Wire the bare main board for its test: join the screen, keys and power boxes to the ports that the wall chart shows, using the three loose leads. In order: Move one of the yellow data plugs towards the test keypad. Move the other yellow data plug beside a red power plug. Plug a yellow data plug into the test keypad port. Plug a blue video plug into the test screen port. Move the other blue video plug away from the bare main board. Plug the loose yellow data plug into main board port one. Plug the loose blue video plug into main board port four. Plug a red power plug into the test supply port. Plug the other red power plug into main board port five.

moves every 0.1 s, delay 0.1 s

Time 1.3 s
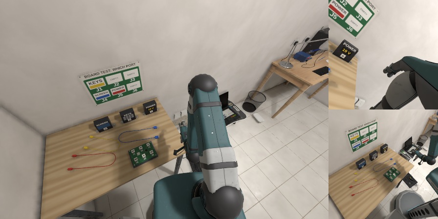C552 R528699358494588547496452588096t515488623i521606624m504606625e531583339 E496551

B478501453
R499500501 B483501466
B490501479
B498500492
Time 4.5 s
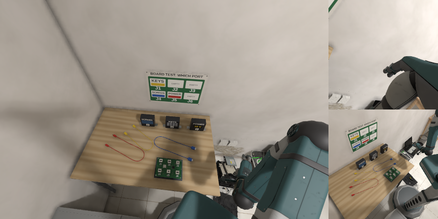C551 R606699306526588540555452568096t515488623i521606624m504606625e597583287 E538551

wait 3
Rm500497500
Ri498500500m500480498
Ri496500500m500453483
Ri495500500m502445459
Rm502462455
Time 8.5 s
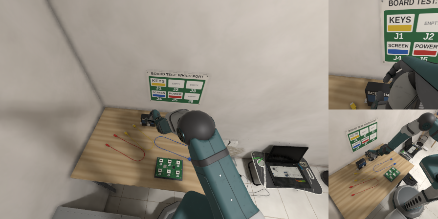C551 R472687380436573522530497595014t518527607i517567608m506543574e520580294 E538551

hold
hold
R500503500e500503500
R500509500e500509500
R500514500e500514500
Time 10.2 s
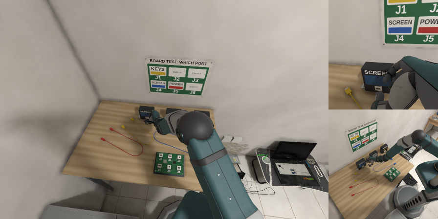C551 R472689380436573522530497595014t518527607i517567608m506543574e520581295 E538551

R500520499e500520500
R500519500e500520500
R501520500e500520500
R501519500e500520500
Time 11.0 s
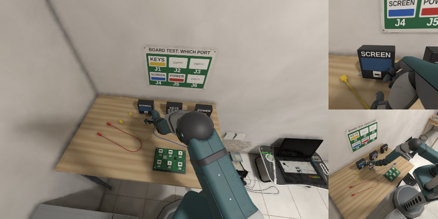C551 R472688380436573522530497595014t518527607i517567608m506543574e520581294 E538551

hold
hold
hold
hold
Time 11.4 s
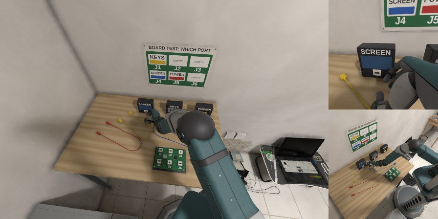C551 R472687380436573522530497595014t518527607i517567608m506543574e520580294 E538551

R494503501t499497500i499503500
R487505503499499501500
R478508506499498502500
R473510507499498502500i500501500
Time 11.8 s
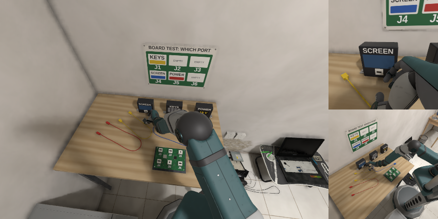C551 R469688381435573522529497596017t517525607i517569608m506543574e519582294 E538551

R471511507499498502500t500499500
R472511506499498502500
R479512504
R487511502500499501500
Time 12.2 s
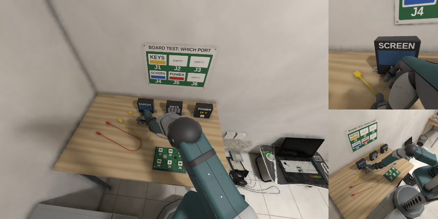C551 R457693384433572518526500597019t517523607i517570608m506543574e514590296 E538551

R494507501
hold
hold
hold
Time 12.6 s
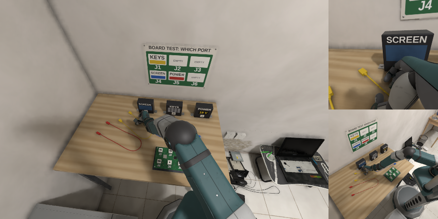C551 R453696385432571518525500597019t517523607i517570608m506543574e512595296 E538551

hold
hold
R501500500
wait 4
R500501500
R500502500
R500503500
R500503500
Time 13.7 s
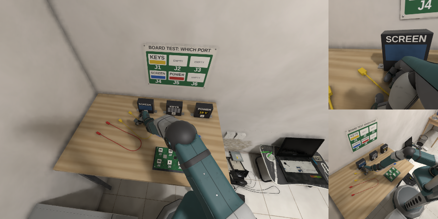C551 R453697385432571518525500597019t517523607i517570608m506543574e512595296 E538551

R501502500
R501502500
R500503500
R500503500
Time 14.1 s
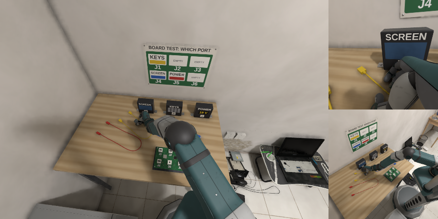C551 R454698385432571518525500597019t517523607i517570608m506543574e512596297 E538551

R500503500
R500504500
R500500500
hold
hold
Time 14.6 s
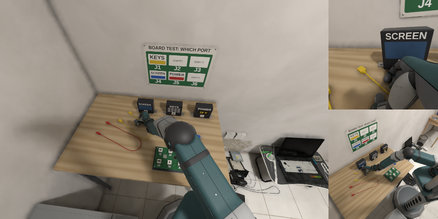C551 R453698385432571518525500597019t517523606i517570607m506543574e512596297 E538551

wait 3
Rt500505500i500495500
hold
Ri500495500
Ri500495500
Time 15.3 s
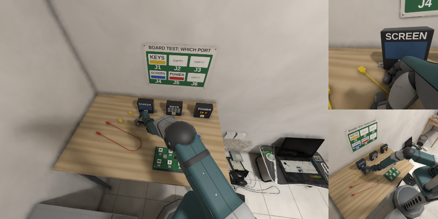C551 R453698385432571518525500597014t517526606i517567608m506543574e512596297 E538551

R501500500t500502500i500495500
Rt500502500i500495500
Rt500503500i500495500
Rt500503500i501495500
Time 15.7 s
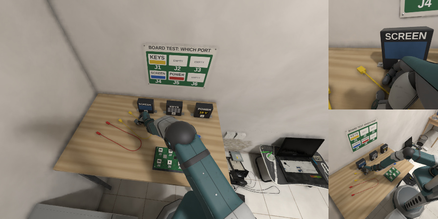C551 R454698385432571518525500597008t518529607i518562608m506543574e512596297 E538551

Rt500504500i501495500
Rt500504500i501495500
Rt500504500i500495500
Rt500503500i500495500
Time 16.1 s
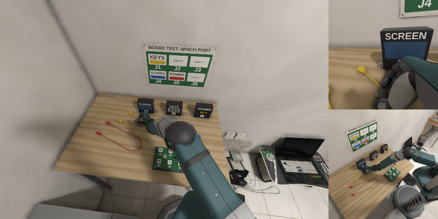C551 R454698385432571518525500597002t518533607i519556608m506543574e512596297 E538551

Rt500503500i501495499
Rt500498500i501495499
Rt500500499i500499499
Rt500502499i500498499m500500498
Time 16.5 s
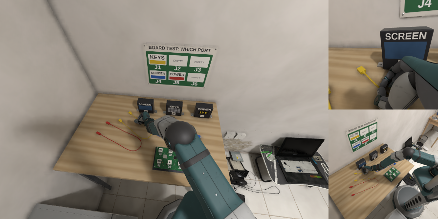C551 R454698385432571518525500597000t518536607i520550608m506543574e512596297 E538551

Rm500500497
Rt500503499m500500497
Rt500503499i500498499m500500497
Rm500500497
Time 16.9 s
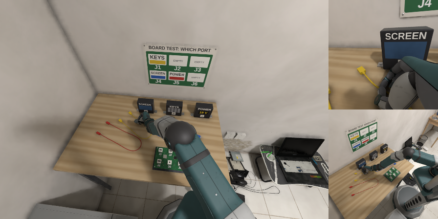C551 R454698385432571518525500597000t518537606i520549607m506543572e512596297 E538551

hold
hold
R499500499
hold
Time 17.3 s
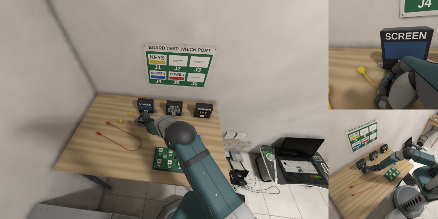C551 R454698385432571518525500597000t518537606i520549607m506543569e512596297 E538551

hold
hold
R501500493t500503499m500501499
R501500484500499500500
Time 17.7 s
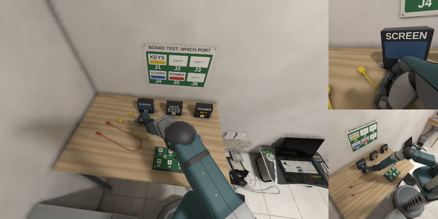C551 R453698385432571518525500597000t518537606i520549607m506543569e512596297 E538551

R502500474500498500500
R503500468500498500500m500500499
R505500466500498500500i500497498
R509500468i501497498m500500499
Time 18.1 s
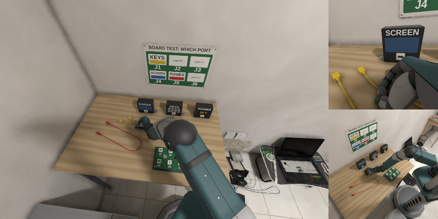C551 R455698373431571516523500597000t518538606i519549607m507544568e511591294 E538551

R518500474500500500500t501504498m500500498
R526500481500502500500i501496497
R531500487500504500500t500504498m500500498
R531500492500504500500
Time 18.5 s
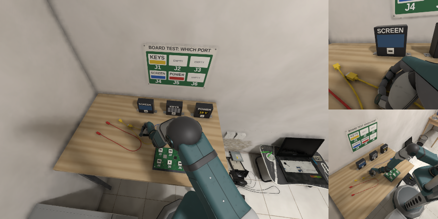C551 R464698363432571518524499597000t518538606i520549607m507544566e513584293 E538551

R526500495500504500500
R519500496500503500500i500497498
R511501497t500500499i500502499m500500502
Rt500493502i499511501m500499505
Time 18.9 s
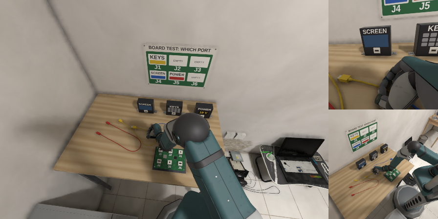C551 R474698361432571521529499596000t518538606i520549607m507544565e517581293 E538551

R500500500t500490500i498517501m500498506
Rt500490500i498517501m500500507
Rt500494500i498514501m499501507
Ri498510501m500501504
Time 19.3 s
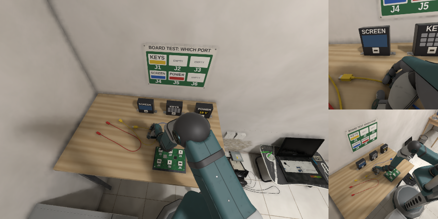C551 R474698361433571521529499596010t517529606i518564606m507543572e517581293 E538551

Rm500500501
R500499500
R500492500i499503502
R499483500i499501502
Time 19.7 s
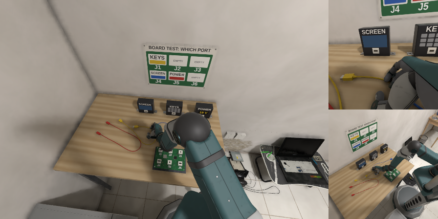C551 R474697361433571521529499596015t518527607i517571607m506543575e517581293 E538551

R499477500i500497501
R500478500i501495500
R500486500i501496499
hold
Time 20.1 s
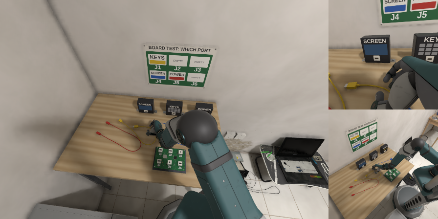C551 R474689361432571521529499596014t518527607i517568608m506543575e519574290 E538551

hold
hold
R493494505499495493500t499496500i499503500
R486490512499490485500
R478493519498483477500
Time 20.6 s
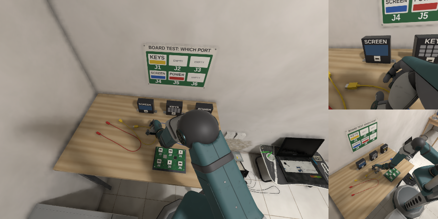C551 R473688361435573519527499596015t517526607i517568608m506543575e519572289 E538551

R474499522498477473500i500501500
R477501520498479476500
R484501514498484483500
R492499507499491491500
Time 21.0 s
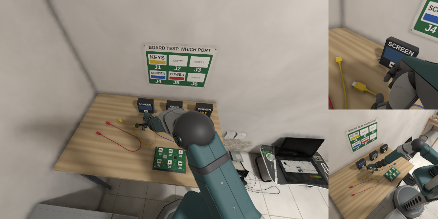C551 R465687369461592501497498600019t517523607i517570608m506543575e517574289 E538551

hold
R500500500
hold
hold
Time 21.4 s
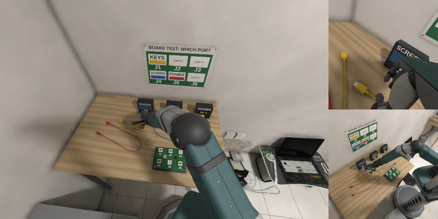C551 R463687371469595497489499599019t517523607i517570608m506543575e515576290 E538551

hold
R495503499
R490507498500500501500
R484512498500499501500
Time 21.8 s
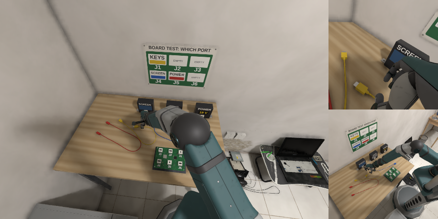C551 R462688371469595497489499599019t517523607i517570608m506543575e515577290 E538551

R481514498500499502500
R484514497
R489512498500500501500
R494510499
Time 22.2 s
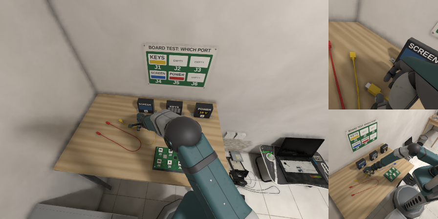C551 R455693370466594496488500599019t517523607i517570608m506543575e511582291 E538551

R497509499500500500500
R499508499
R499506499
R500504500
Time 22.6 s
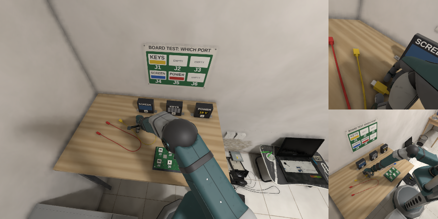C551 R453697370466594496488500599019t517523607i517570608m506543575e510586292 E538551

hold
R500500500500500500500
Rt501505500i501495500
hold
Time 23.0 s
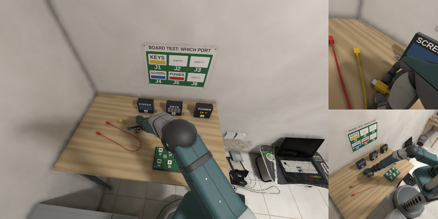C551 R453699370466594496488500599019t517523607i517570608m506543575e510587292 E538551

Ri500495500
Rt500502500i500495500
Rt500502500i501495500
Rt500502500i501495500
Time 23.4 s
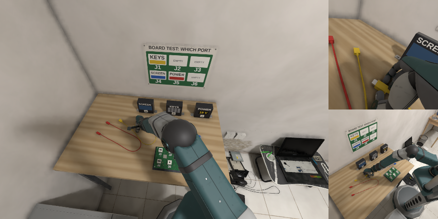C551 R453699370466594496488500599010t518528607i518563608m506543575e510587292 E538551

Rt500503500i501495500
Rt500504500i500495500
Rt500500499i500499499
Rt500504497i500496497m500500498
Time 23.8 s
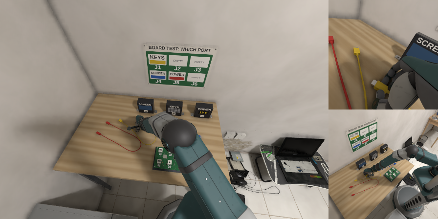C551 R453698370466594496488500599006t518530607i518559609m506543575e510587292 E538551

Rt501509495i502491494m500500497
Rt501512495i502489494m500500497
Rm500500497
Rt501512494i503486493m500500497
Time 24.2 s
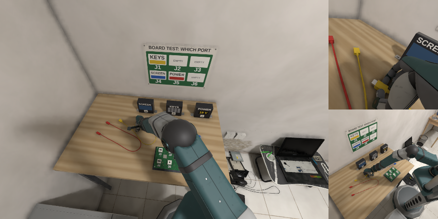C551 R453699370466594496488500599005t518532606i518560608m506543572e510587292 E538551

Rm500500497
Rm500500497
hold
Rm500500497
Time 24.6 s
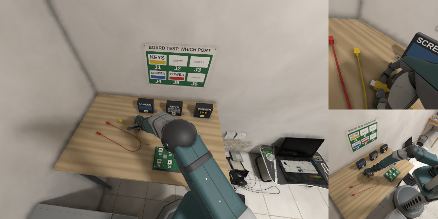C551 R453699370466594496488500599004t518532606i522559609m507543568e510587292 E538551

R501498499
R503488499500499499500i498486491m500500497
R506476497500497496500
R518471491499490488500
